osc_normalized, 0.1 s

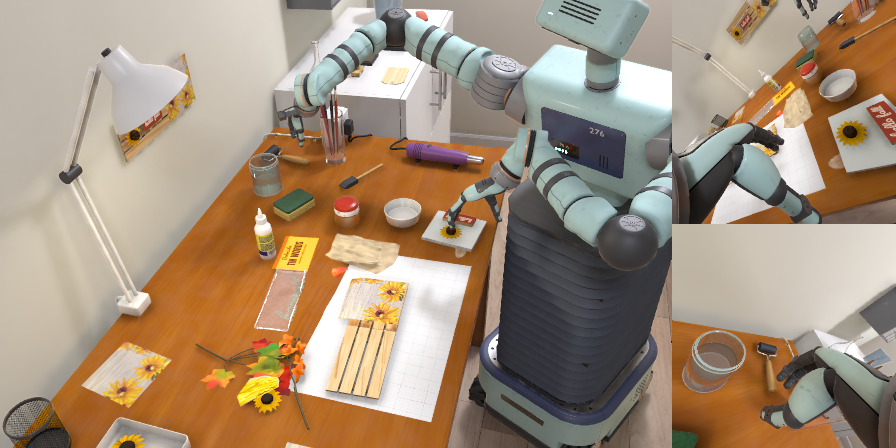R 396 -645 149, 5 -3 -100, -39 -92 1, 34, tips 13 15 105, 18 63 105, 3 62 105. L 360 -103 123, 0 1 -100, -73 68 1, 81, tips 13 10 103, 18 -89 104, 3 -89 105. Base. Camera 1267 521 959, -51 -61 -61, -72 69 -9

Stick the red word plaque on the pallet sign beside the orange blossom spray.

[0.025, 0.095, 0.008, 0.006, 0.038, 0.109, 0.15, 0.000, 0.000, 0.000, 0.000, 0.000, 0.000, 0.000, 0.000, 0.000, -0.072, -0.077, -0.047, 0.007, -0.010, -0.091, -1.00, 0.000, 0.000, 0.000, 0.000, 0.000, 0.000, 0.000, 0.000, 0.000, 0.000, 0.000, 0.000]
